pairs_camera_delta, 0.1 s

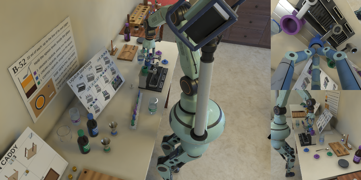R 90 -234 1590, -2 74 67, -1 67 -74, 6, tips 0 -10 146, 9 5 146, -11 6 146. Base. Camera 1094, 0 -73 -68

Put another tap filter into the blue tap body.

position x=+0 y=+8 z=+7 grip=-6 thumb thumb_x=+0 thumb_y=+12 thumb_z=-7 index index_x=-16 index_y=-9 index_z=-10 middle middle_x=+16 middle_y=-10 middle_z=-10 | base forward=+0 left=+0 turn_left=+0.0
